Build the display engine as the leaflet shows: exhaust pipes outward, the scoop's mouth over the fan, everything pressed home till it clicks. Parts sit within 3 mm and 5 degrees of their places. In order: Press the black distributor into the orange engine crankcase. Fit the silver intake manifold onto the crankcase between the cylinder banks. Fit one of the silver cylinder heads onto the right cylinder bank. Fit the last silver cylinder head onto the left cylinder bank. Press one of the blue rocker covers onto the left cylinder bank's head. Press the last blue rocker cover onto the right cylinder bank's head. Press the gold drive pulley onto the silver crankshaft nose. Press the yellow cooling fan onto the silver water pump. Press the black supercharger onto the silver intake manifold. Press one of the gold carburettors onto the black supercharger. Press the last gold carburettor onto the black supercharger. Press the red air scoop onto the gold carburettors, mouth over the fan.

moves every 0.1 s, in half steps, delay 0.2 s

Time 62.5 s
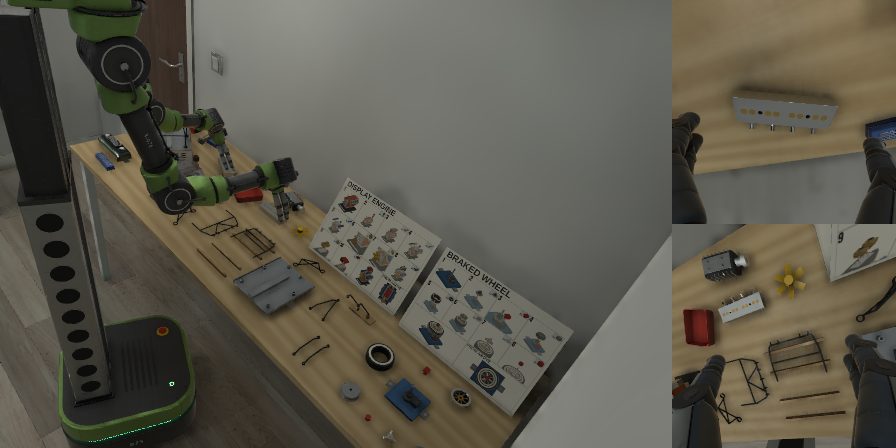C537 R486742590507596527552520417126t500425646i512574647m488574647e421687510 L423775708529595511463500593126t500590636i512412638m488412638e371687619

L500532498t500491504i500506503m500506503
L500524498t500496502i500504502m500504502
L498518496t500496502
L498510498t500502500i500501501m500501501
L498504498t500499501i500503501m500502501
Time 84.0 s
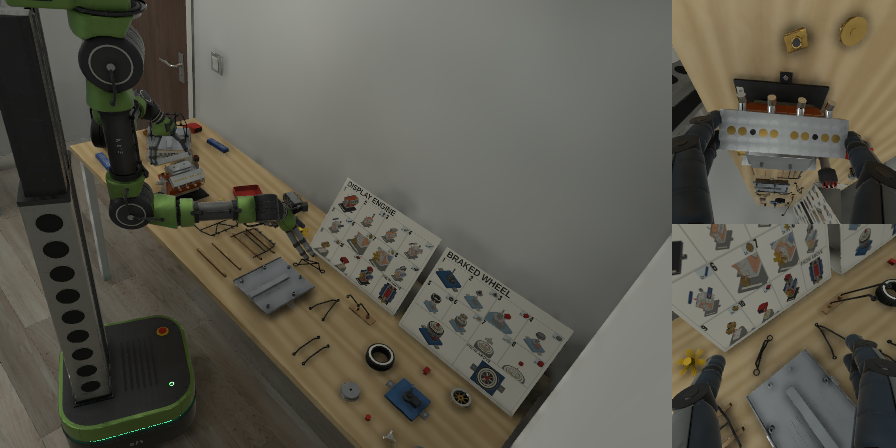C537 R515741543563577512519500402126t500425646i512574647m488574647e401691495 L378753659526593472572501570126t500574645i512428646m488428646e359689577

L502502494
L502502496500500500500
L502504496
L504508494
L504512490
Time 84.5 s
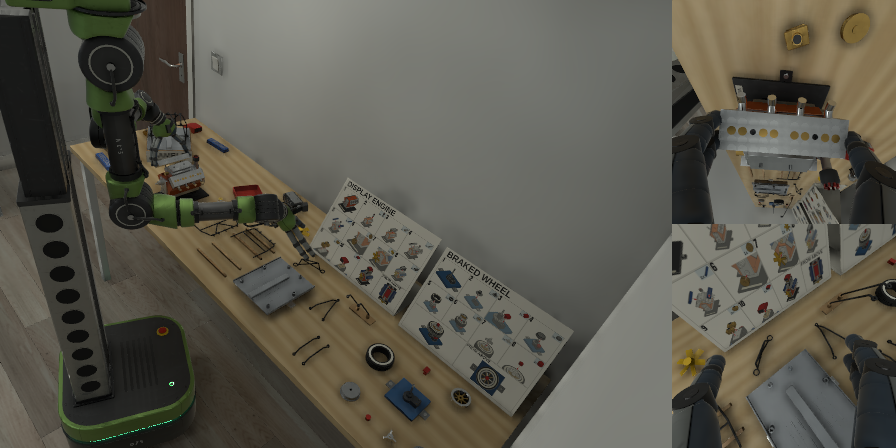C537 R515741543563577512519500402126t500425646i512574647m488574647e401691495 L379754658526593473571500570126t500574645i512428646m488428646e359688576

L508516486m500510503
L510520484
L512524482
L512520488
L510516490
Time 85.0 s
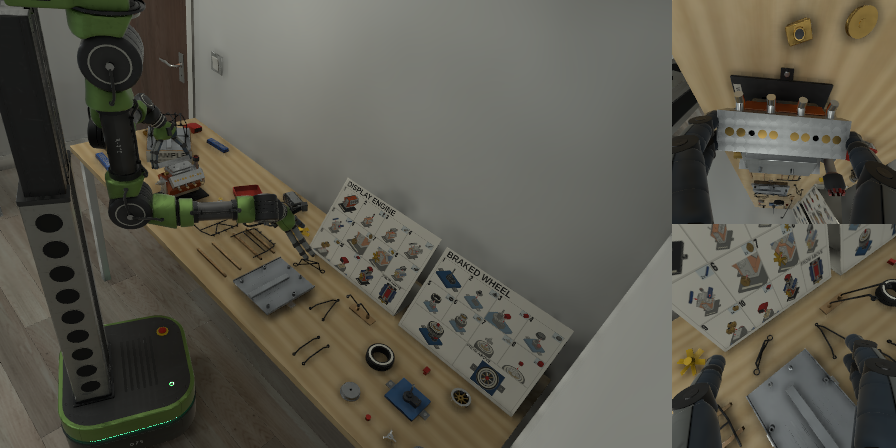C537 R515741543563577512519500402126t500425646i512574647m488574647e401691495 L381757656526593473571500570126t500575644i512427646m488427645e358688575

L508516488
hold
hold
hold
Lt500491503i500508503m500508503
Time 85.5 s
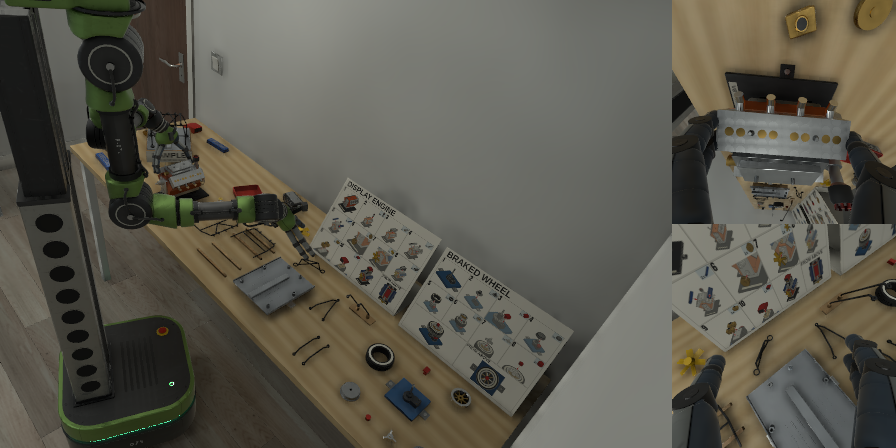C537 R515741543563577512519500402126t500425646i512574647m488574647e401691495 L382760655526593473571500570126t500574644i512427646m488427645e358688574

L500500498t500497501i500503501m500503501
L500498498t500501500i500499500m500499500
Lt500502500i500498500m500498500
Lt500503500i500497499m500497500
Lt500504499i500496499m500496499
Lt500505497i500494497m500494497
Lt500503498i500496498m500496498
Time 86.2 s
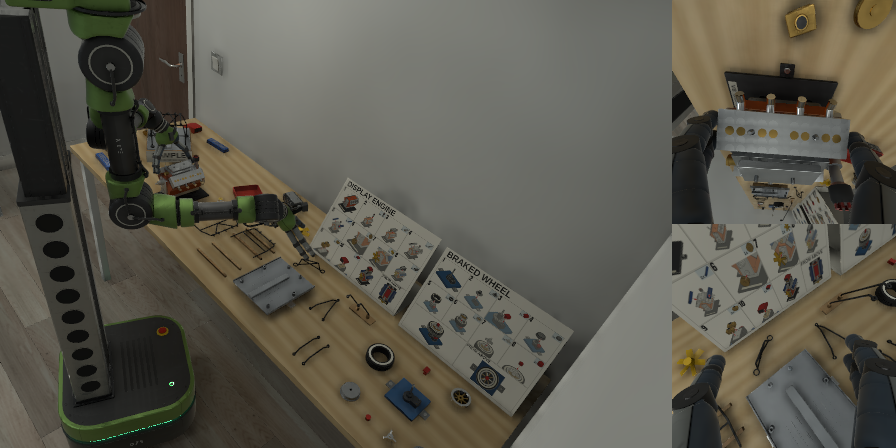C537 R515741543563577512519500402126t500425646i512574647m488574647e401691495 L383760655526593473571500570126t500578644i512424645m488423645e358688574

Lt500501499m500498499
hold
L498500500m500501500
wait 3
R502486482500504500500 L494494502m500499500
R506472462500508500500 L492488506
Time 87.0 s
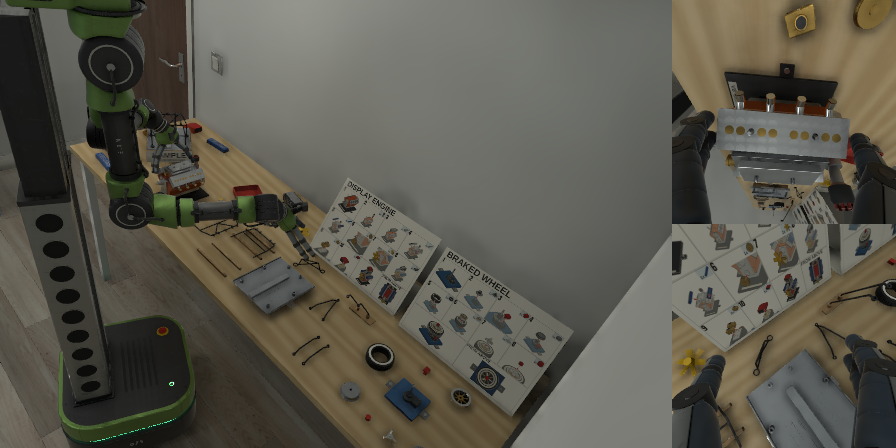C537 R515741543563577512519500402126t500425646i512574647m488574647e401691495 L382760655526593473571500570126t500581642i512420643m488420643e358688574

R510454434500514500500 L488474514
R514440412500520500500 L486460522506504502500t500496502i500505503m500504502
R518428392500526500500 L488434538522516508500t500489504i500513504m500513504
R520418380500530500500 L494410554542532516500t500489503i500513503
R522414374500534500500 L502398562556542520500t500491502i500511501
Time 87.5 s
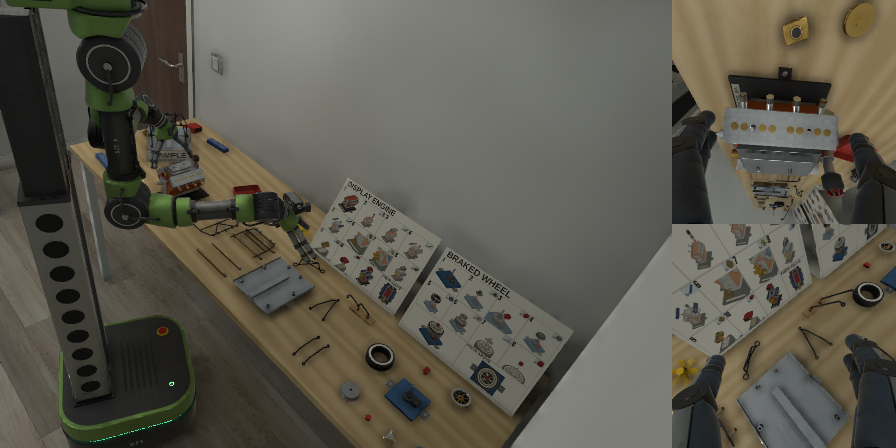C537 R518732529564577506508500400126t500425646i512574647m488574647e399691494 L380753659524594476573499568126t500577644i512424645m488423644e358688575

R522414372498534500500 L508398562562546522500t500487501i500512500m500512501
R522418376498532500500 L512402560562546522500t500488500i500512500m500512500
R520424386498530500500 L514406558562546522500t500489500i500512500m500512500
R516434404498524500500 L514408558564546520500t500489500i500512500m500511500
R512448424498518500500 L514408558564546520500t500489500i500512500m500512500
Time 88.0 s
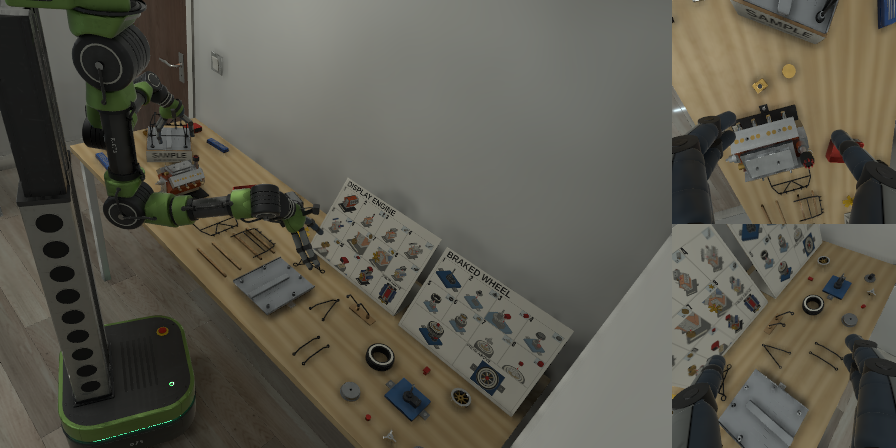C537 R523714502563577491485500401126t500425646i512574647m488574647e401691495 L382732673506599515592489536099t500559646i512444647m488442647e355688573

R508464450498512498500 L514410560560544520500t500489500i500512500m500512500
R504480470 L514412558556542520500t500489500i500512500m500512500
R500490488 L512424552548536516500t500489500i500512500m500512500
R498494496500502500500 L508436542538528512500t500489500i500506500m500512500
L504456530524518508500t500494500i500505500m500505500
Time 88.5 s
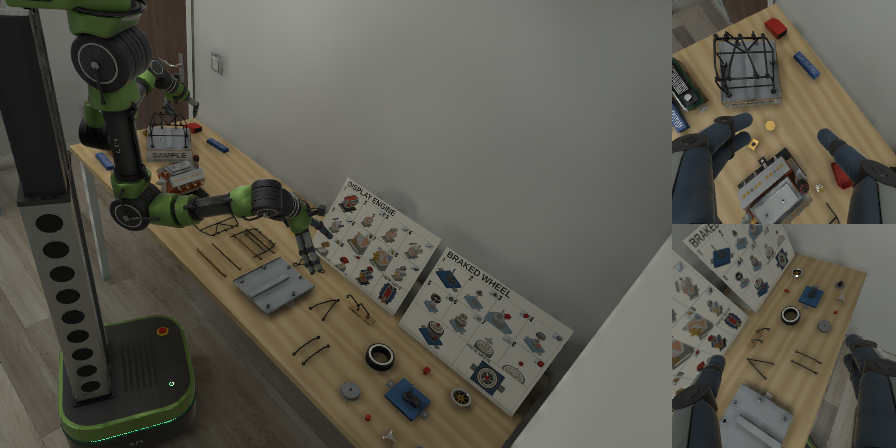C537 R525706491563576484476500403126t500425646i512574647m488574647e405690494 L385712687504583555600496500065t500543646i512462647m488459647e354688573

L502474518514510504500t500495500i500504500m500505500
L500488508i500503500m500502500
Lt500492498i500506499m500507499
Lt500496499i500503499m500503499
Lt500499500i500501500m500501500
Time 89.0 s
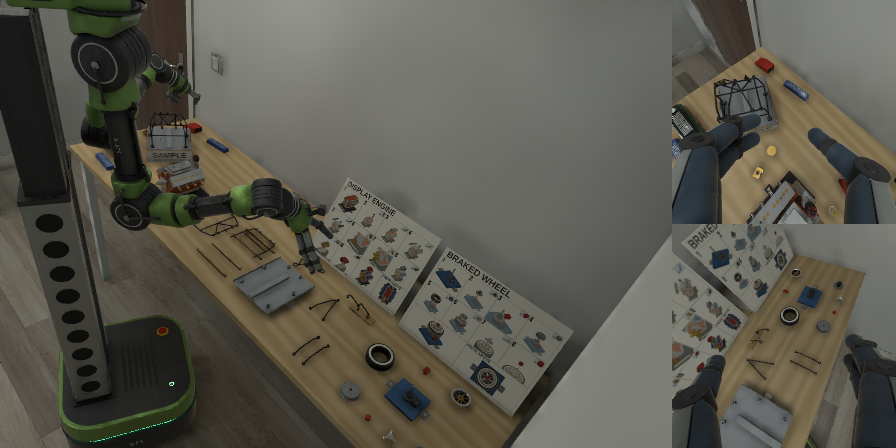C537 R525706491562577484476500403126t500425646i512574647m488574647e405690494 L386706691506577564600500491051t500535646i512467647m488467647e354688575

Lt500502501i500498501
hold
Li500499500m500499500
hold
L498500500
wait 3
R498502500 L496502500
R498510500e500512500 L496510500e500512500
R498524500e500524500 L496524498e500524500
R496538498e500540500 L498540498e500540500
R498550498e500548500 L498552498e500548498
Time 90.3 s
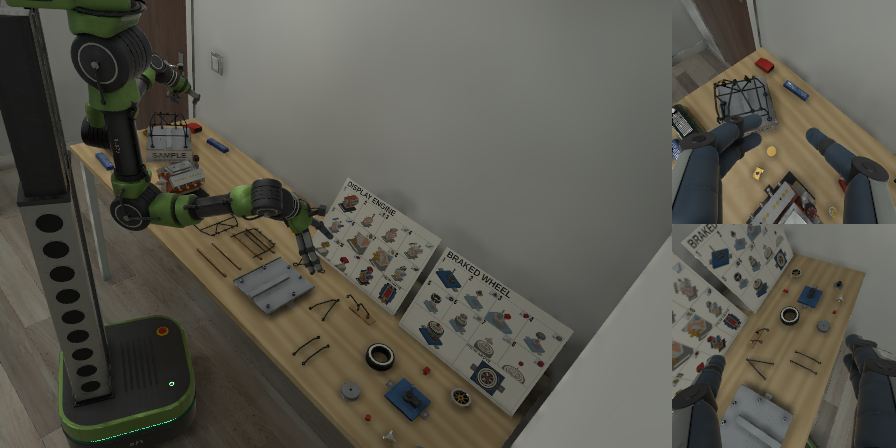C537 R525707491562577484476500403126t500425646i512574647m488574647e405692494 L386707692506576564600500492048t500533646i512468647m488468646e354690575

R498562498e498552500 L498562500e500552496
R498560500e498552500 L498560500e500552498
R498554500e498552500 L498554500e500552500
R498548500e500552500 L498550498e500552500
R498548500e500552500 L498550498e500552500
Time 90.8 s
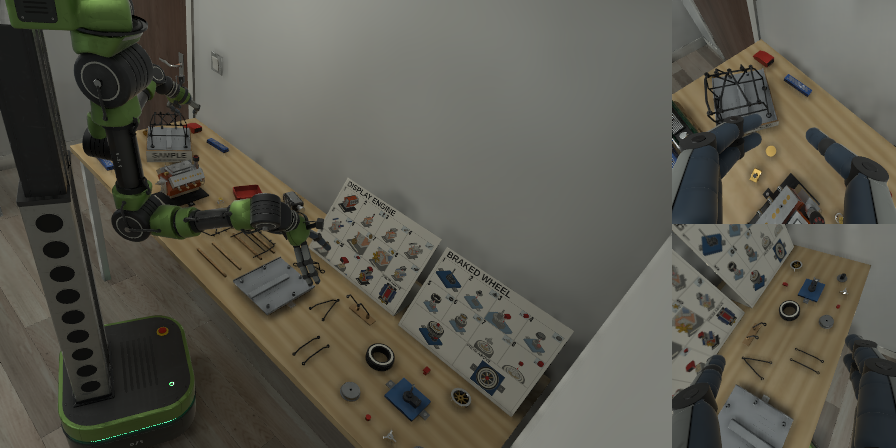C537 R525719491562577484476500403126t500425646i512574647m488574647e404703494 L386719692506577564600500492048t500533646i512468647m488468646e354701575

R498550498e500552500 L498552498e500552500
R498550498e500552500 L498552500e500552500
R498550498e500552500 L498552500e500552500
R496550500e500552500 L498550500e500552500
R496552500e500552500 L498550500e500552500
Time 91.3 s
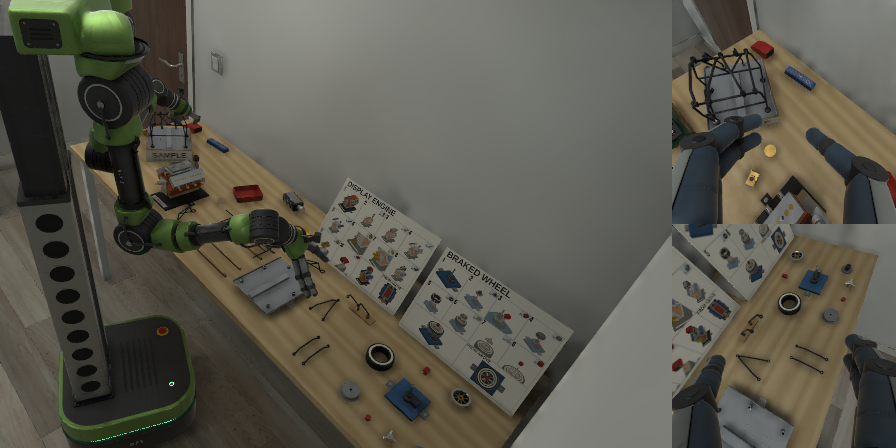C537 R525731491562577484476500403126t500425646i512574647m488574647e405714494 L386731692506577564600500492048t500533646i512468647m488468646e354712575

R496552500e500552500 L498550500e500552500
R498548500e502552500 L498550500e500552500
R498550500e502552500 L498550498e500552500
R498546500e502552500 L498548498e500552500
R498540498e504552500 L498540498e500552502
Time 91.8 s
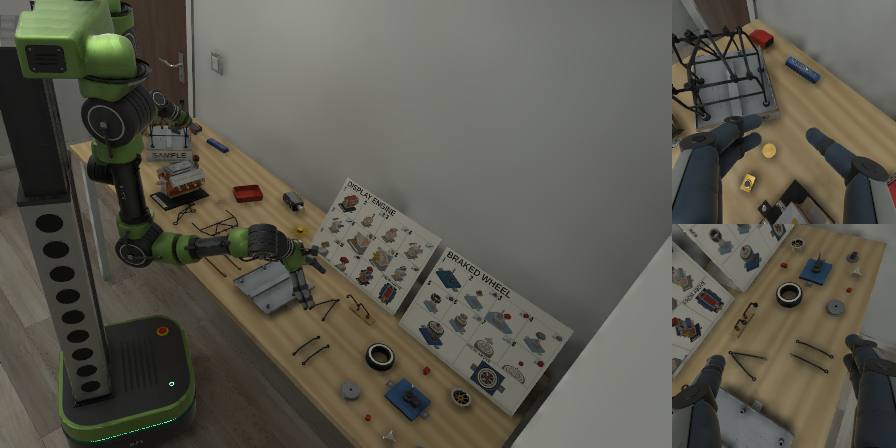C537 R525741491562577484476500403126t500425646i512574647m488574647e404724494 L386741692506576564600500492048t500533646i512468647m488468646e354721575

R498526498e506540500 L498528500e500542504
hold
hold
R498500500
hold
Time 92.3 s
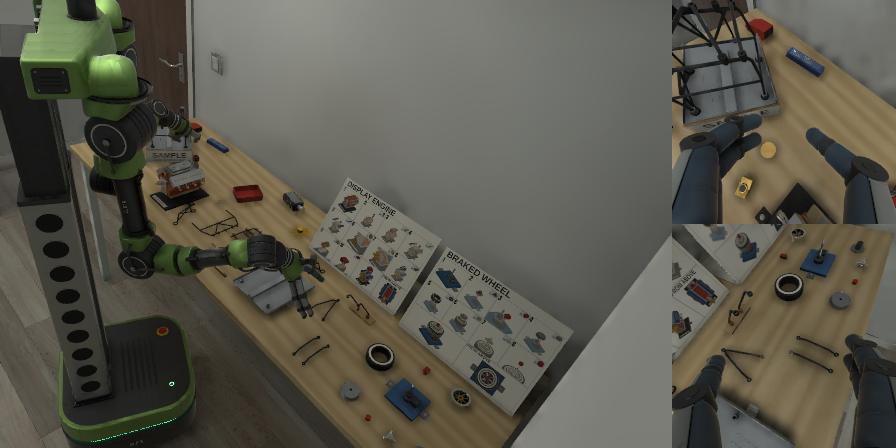C537 R525749491562577484476500403126t500425646i512574647m488574647e405733494 L386749692506577564600500492048t500533646i512468647m488468646e354731575

hold
L502484514498494498500
L508466530494488498500
L516442556490480496500
L522428578486472494500
L530418602480464492500
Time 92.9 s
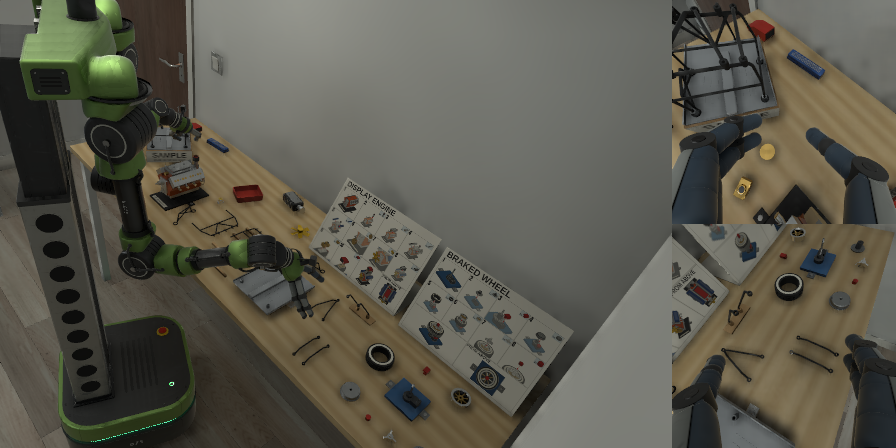C537 R525749490562577484476500403126t500425646i512574647m488574647e405733494 L387746695504578563600499496048t500533646i512468647m488468646e355732583

L536420620476458490500
L542442634474452490500
L544470642474450488500
L544516638474450488500
L538556628474448488500
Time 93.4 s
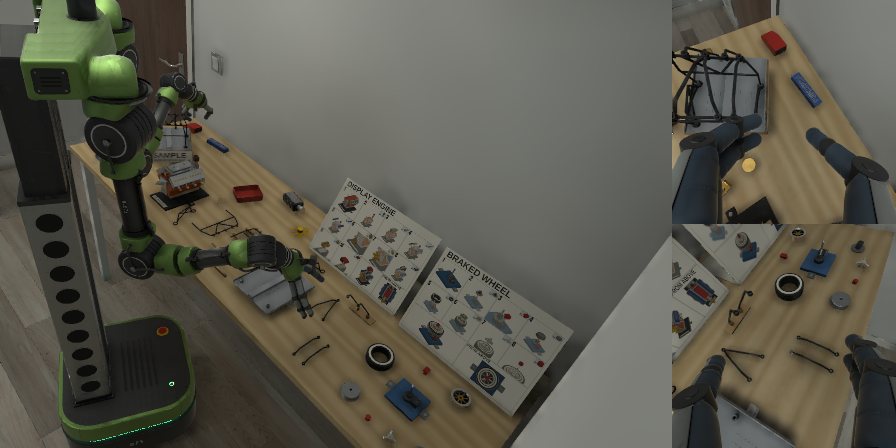C537 R525749491562577484476500403126t500425646i512574647m488574647e405733494 L393732716493586551597494522048t500533646i512468647m488468646e362732614

L532594610474450490500
L528618594476450490500
L522634580478452490500
L520638568480456490500
L514624552484464490500
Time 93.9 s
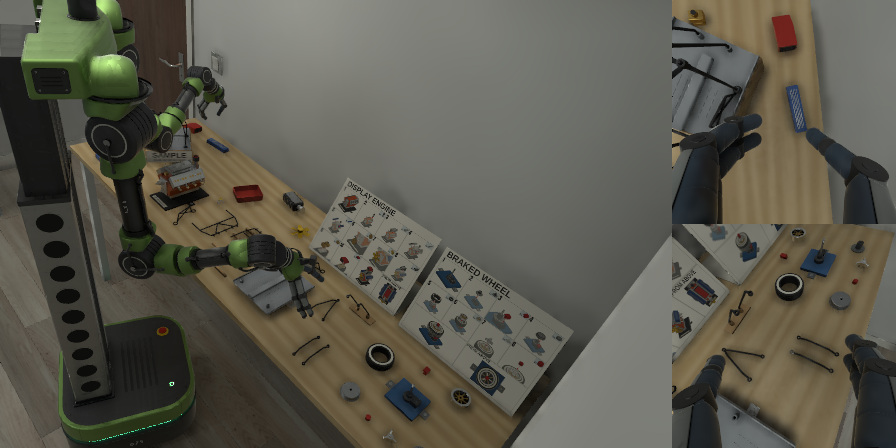C537 R525749491562577484476500403126t500425646i512574647m488574647e405733494 L402747745485596525579496561048t500533646i512468647m488468646e372719643

L508604534488474494500
L502572516494486496500
L500546504498494498500
L498524496
L498512496
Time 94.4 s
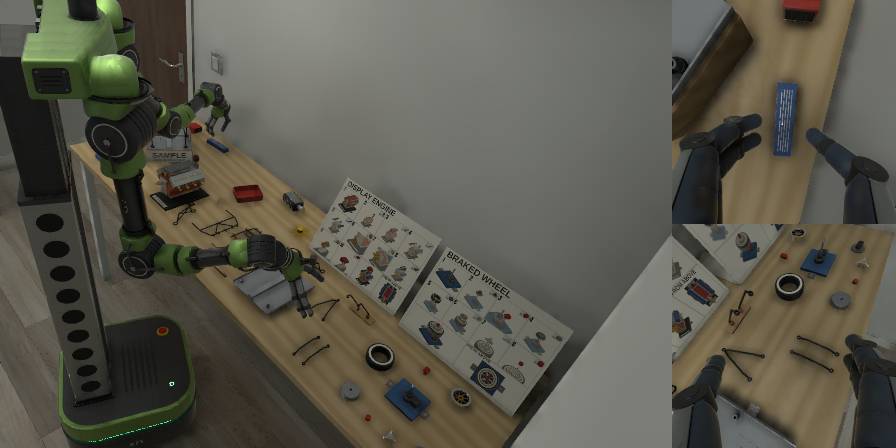C537 R525749491562577484476500403126t500425646i512574647m488574647e405733494 L405770754486598510563501577048t500533646i512468647m488468646e375713652

hold
hold
hold
hold
hold
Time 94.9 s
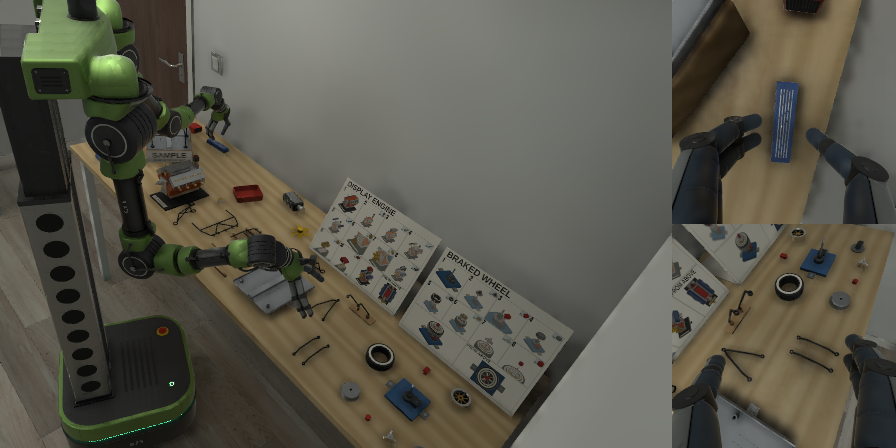C537 R525749491562577484476500403126t500425646i512574647m488574647e405733494 L405772754486598511563500578048t500533646i512468647m488468646e375713652

L500496496
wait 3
L502506496
L502516496
L504528494
L504534496502500500500
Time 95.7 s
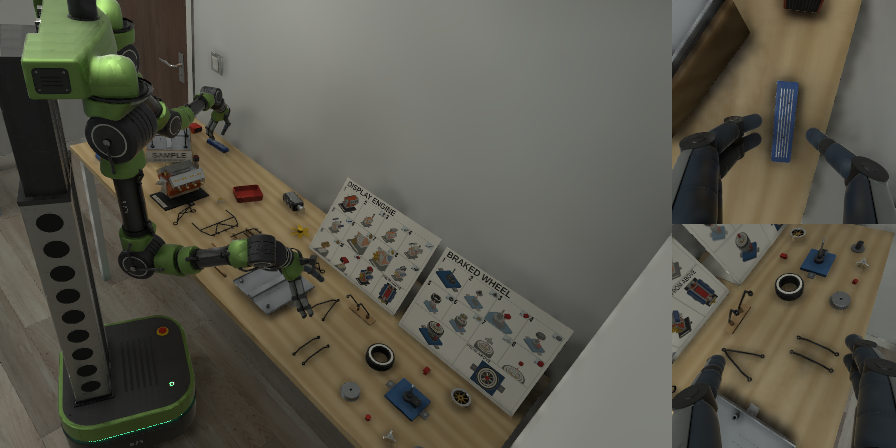C537 R525749491562577484476500403126t500425646i512574647m488574647e405733494 L406773754486598511563500578048t500533646i512468647m488468646e375713652

L504536496
L500536496
L500530496
L498524498t500499500
L500516500t500495499i500504500m500504500
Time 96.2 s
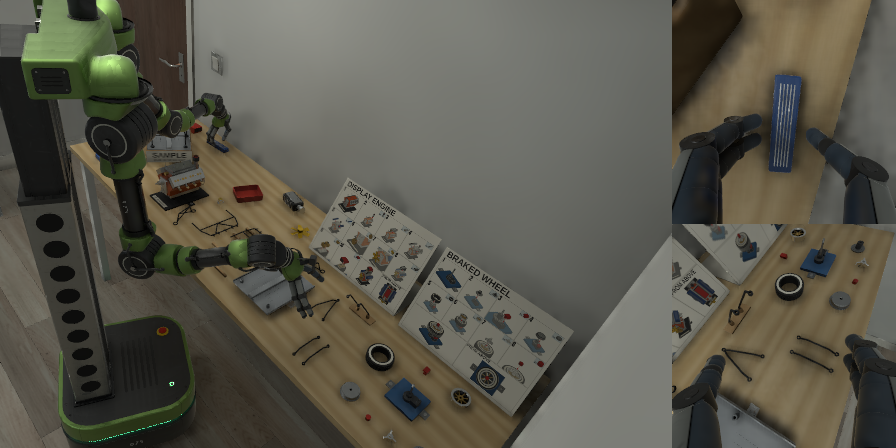C537 R525749491562577484476500403126t500425646i512574647m488574647e405733494 L406781753486598511563500578048t500533646i512468647m488468646e376713652

L498512498t500498500i500503500m500503500
Lt500493498i500505499m500505499
Lt500501500i500501500m500501500
hold
Lt500497501i500504501m500507501
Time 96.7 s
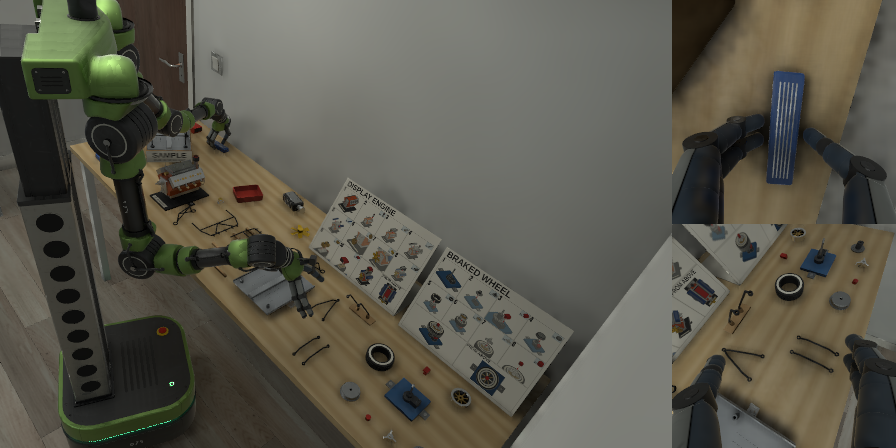C537 R525749491562577484476500403126t500425646i512574647m488574647e405733494 L406784753486598511563500578040t500528645i512472646m488472646e376712653

Lt500493500m500504500
Lt500496500i500505500m500505500
Lt500495500i500506500m500505500
Lt500496500i500505499
Lt500499500i500501500m500501500
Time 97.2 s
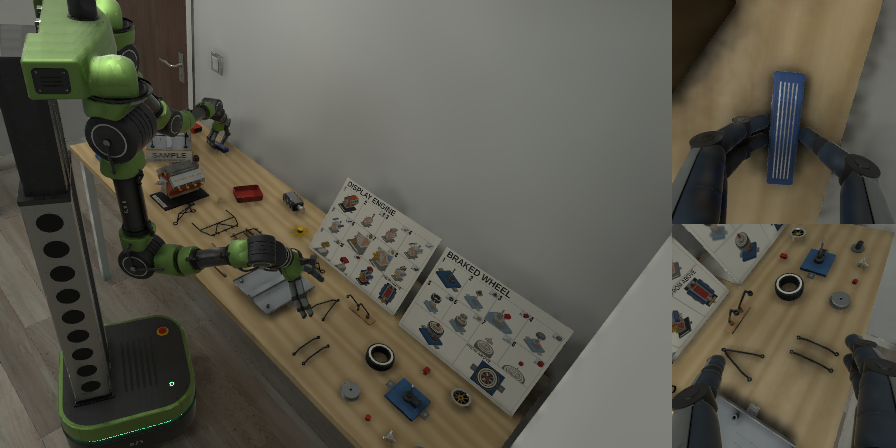C537 R525749491562577484476500403126t500425646i512574647m488574647e405733494 L406784753486598511563500578031t500524645i512477647m488476646e376712653

Lt500495498i500505498m500504498
Lt500488496i500510497m500509497
Lt500484494i500514496m500513496
Li500513496
L500494498t500490497i500510497m500509498
L500490498
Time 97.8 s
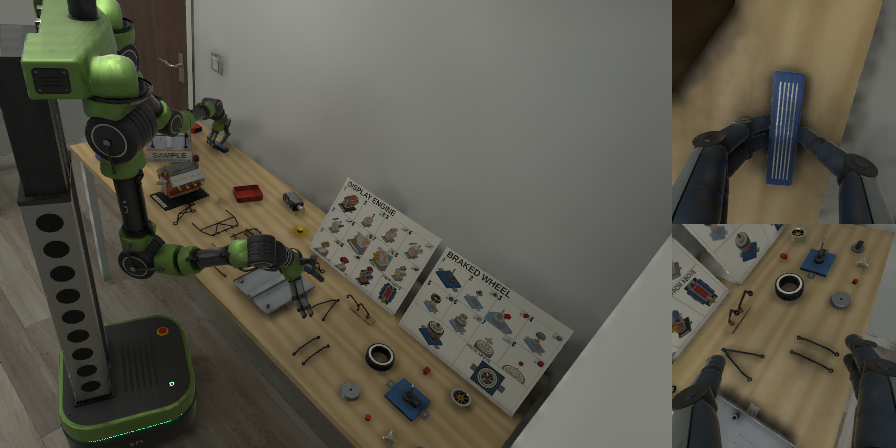C537 R525749491562577484476500403126t500425646i512574647m488574647e405733494 L406784753486598511563500578026t500521644i512479646m488478646e376712653

L500480498
L498470498
L498462498
L498458498
L498460498
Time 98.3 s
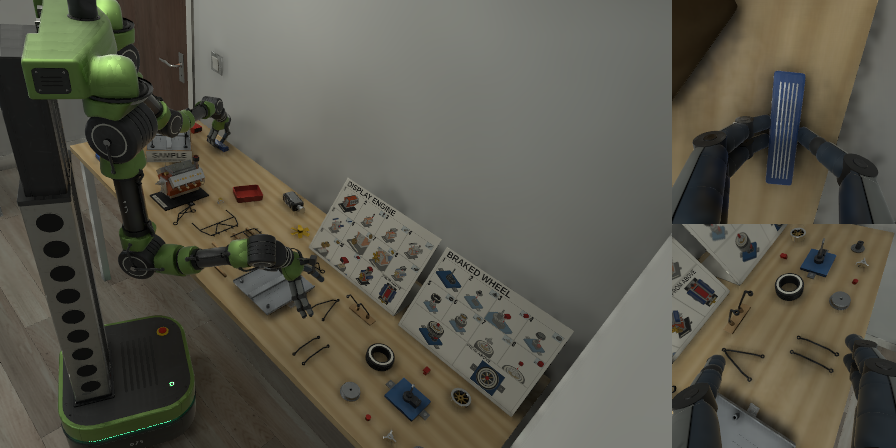C537 R525749491562577484476500403126t500425646i512574647m488574647e405733494 L407781753486598511563500578026t500522645i512479646m488478646e376713652

L500464498
L500476496
L500486496
hold
hold
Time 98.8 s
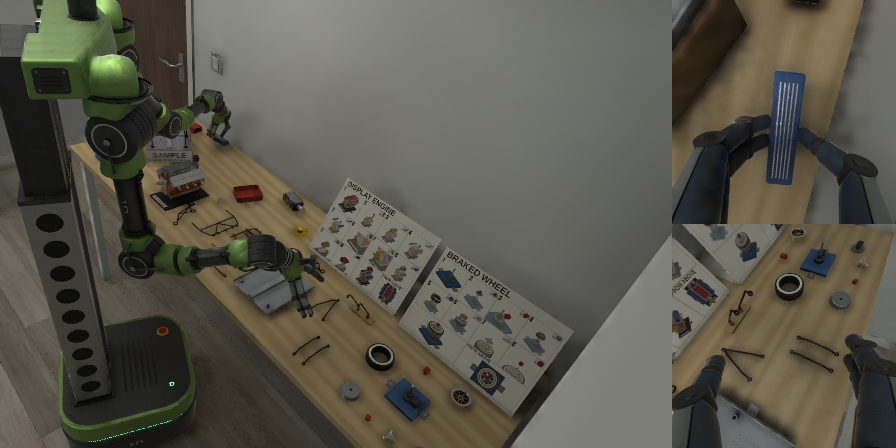C537 R525749491562577484476500403126t500425646i512574647m488574647e405733494 L406774753486598511563500578026t500522645i512479646m488478646e375713651

hold
L508490482502506500500
L520480464504512500500
L534470438508522498500
L546460418510532498500
L556454398514542500500t500488496i500511497m500510497
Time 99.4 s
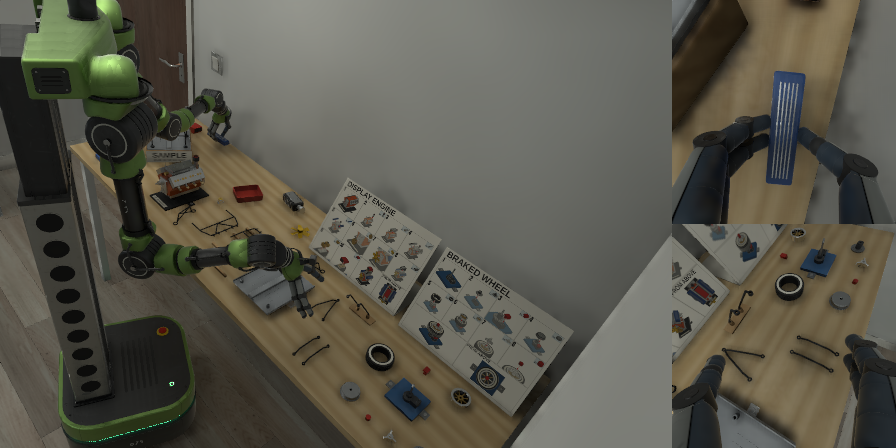C537 R525749491562577484476500403126t500425646i512574647m488574647e405733494 L409772750487598513566499575026t500522645i512479646m488478646e375717646

L564448388516548500500t500486495i500512496m500511496
L566446382518552500500t500485495i500513496m500513496
L568444382518556500500
L568446382518558500500
L568446382518560498500
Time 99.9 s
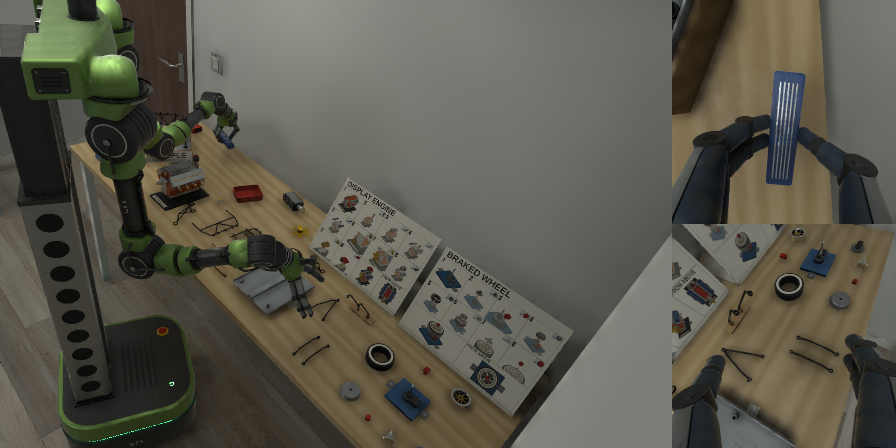C537 R525749491562577484476500403126t500425646i512574647m488574647e405733494 L422762728494596528587491548026t500521645i512479646m488479646e372727626

L566446382518562498500
L566446382520562498500
L566446382520562500500
L568446382520562500500
L568446382518562500500
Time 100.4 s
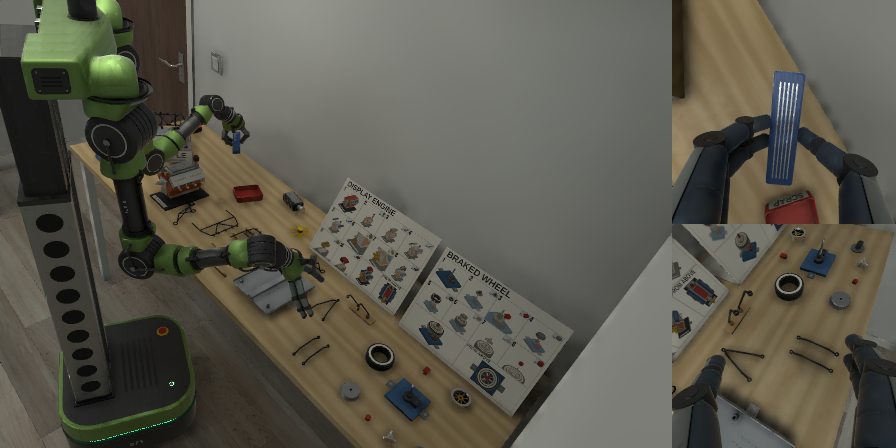C537 R525749491562577484476500403126t500425646i512574647m488574647e405733494 L437750703511590542599487504026t500521645i512479646m488479646e367732611

L568446384518562498500
L566446384518562498500
L566446384518560498500
L566446384518558498500
L568446386518556498500
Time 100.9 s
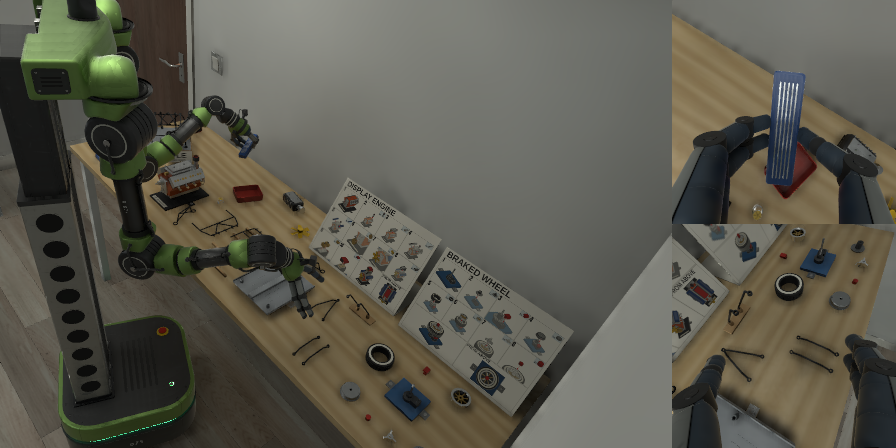C537 R525749491562577484476500403126t500425646i512574647m488574647e405733494 L453738677531584545590490457026t500521645i512479646m488479646e365733605

L566448390516552500500
L562452398514546500500
L550460414510538500500
L538468434508528498500
L524478456504518498500
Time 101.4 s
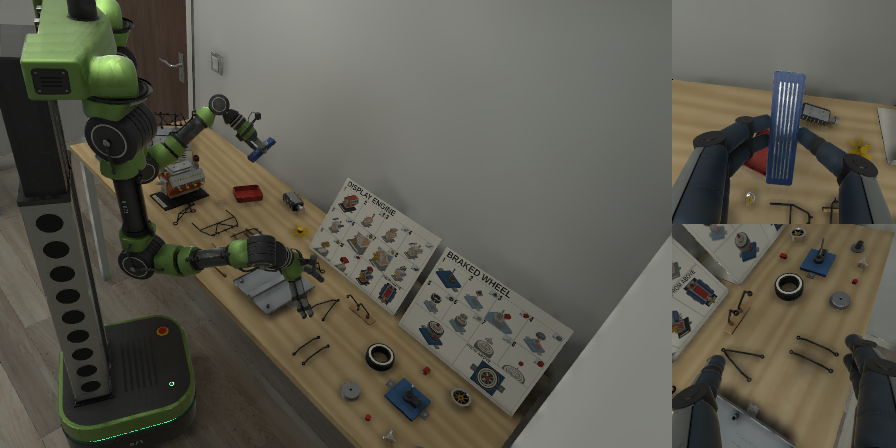C537 R525749491562577484476500403126t500425646i512574647m488574647e405733494 L467727653548578541567498426026t500521645i512479646m488479646e370732604

L514486474502510500500t500490497i500509497m500508497
L506494488500506500500
hold
Lm500509498
hold
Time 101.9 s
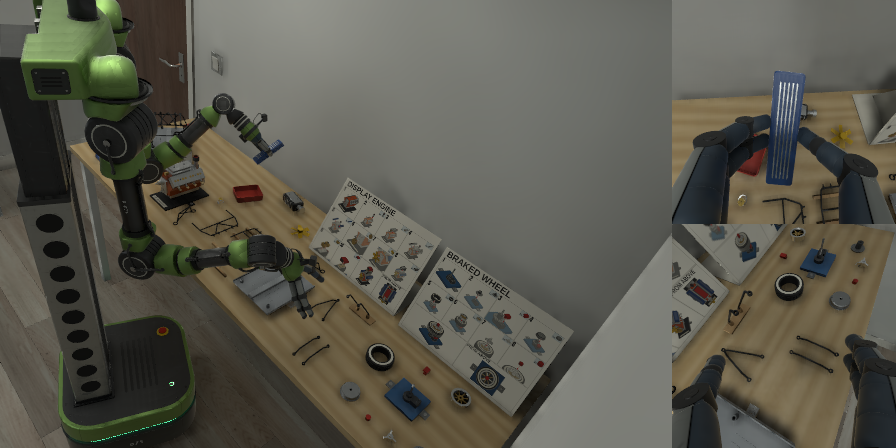C537 R525749491562577484476500403126t500425646i512574647m488574647e405733494 L472723645552577537558500418026t500522645i512479646m488478646e372732605

hold
hold
hold
L496498502
hold
hold
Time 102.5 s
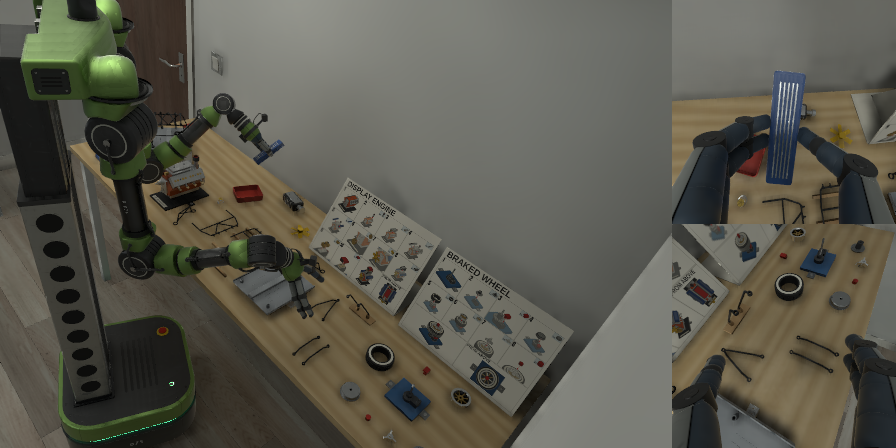C537 R525749491562577484476500403126t500425646i512574647m488574647e405733494 L472723646553577537558500418026t500522645i512479646m488478646e372732605

hold
hold
B499501503
B496503510
B492505522
B487508534
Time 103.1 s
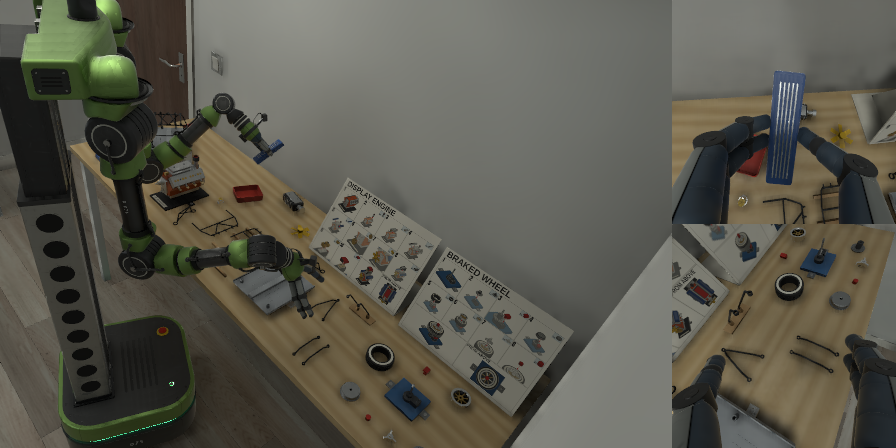C537 R525749492562577485476500403126t500425646i512574647m488574647e405733495 L471723646552577537558500419026t500522645i512479646m488478646e370732605

B483511545
B479514555
B476515563
B473517570
B471518575
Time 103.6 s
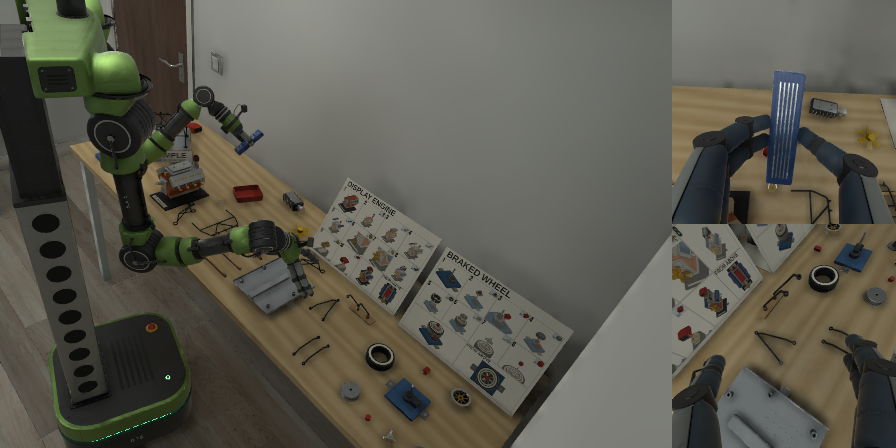C537 R520749519564577494491500400126t500425646i512574647m488574647e400733504 L443723664546577545570500429026t500522645i512479646m488478646e347732607

B469518579
B469518580
L498498498 B469518580
B470518578
B472517574
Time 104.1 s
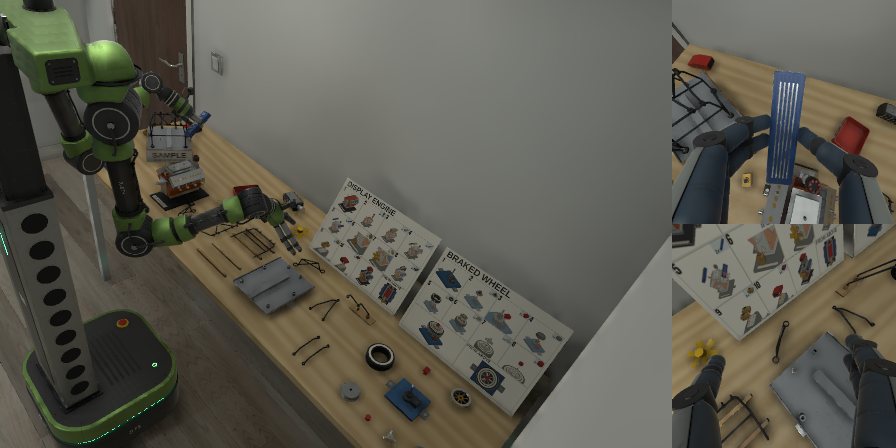C537 R501749565563577512519500402126t500425646i512574647m488574647e390733518 L386723683532577556587500451026t500522645i512479646m488478646e310732602

B474516567
B477514560
B480512551
B485510541
B489508529
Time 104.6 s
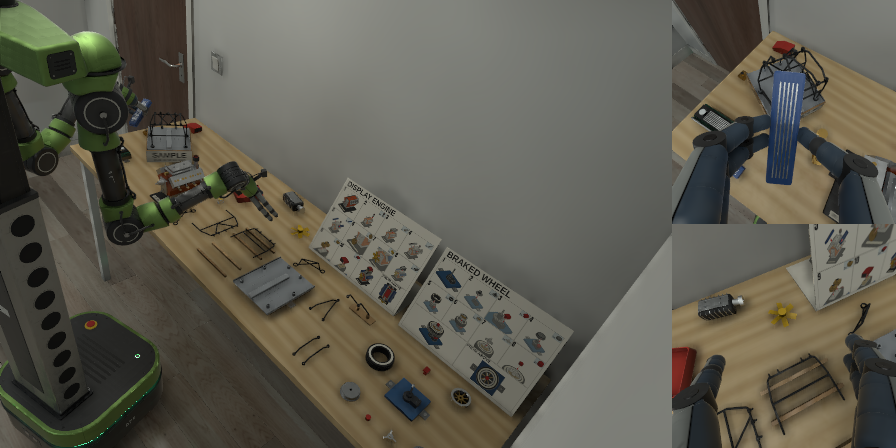C537 R476749598559577526541500409126t500425646i512574647m488574647e380733526 L337724687518577562596499472026t500522645i512479646m488478646e285732592

B494505518
hold
hold
hold
hold
